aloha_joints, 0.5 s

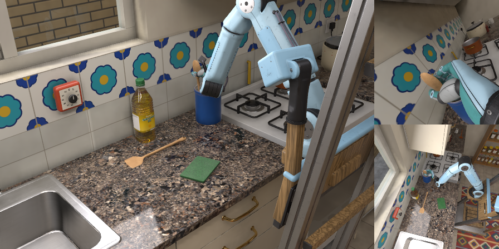R joints 0 32 6 126 47 -70 56, 854 -139 257, 96 -3 -26, 1 -99 14, 21, tips 15 28 124, 21 64 125, 4 64 125, -12 65 122, -28 67 109. Torso joints 727. Camera -434 1013 915, 68 -57 -47, -66 -75 -4
[0.008, 0.554, 0.110, 2.200, 0.820, -1.217, 0.972, 0.22, 0.015, 0.028, 0.124, 0.021, 0.064, 0.125, 0.004, 0.064, 0.125, -0.012, 0.065, 0.122, -0.028, 0.067, 0.109, 0.727]

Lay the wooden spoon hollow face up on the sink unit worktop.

[0.007, 0.555, 0.110, 2.198, 0.821, -1.217, 0.971, 0.05, 0.015, 0.035, 0.124, 0.021, 0.054, 0.126, 0.004, 0.054, 0.125, -0.012, 0.055, 0.122, -0.028, 0.056, 0.109, 0.727]
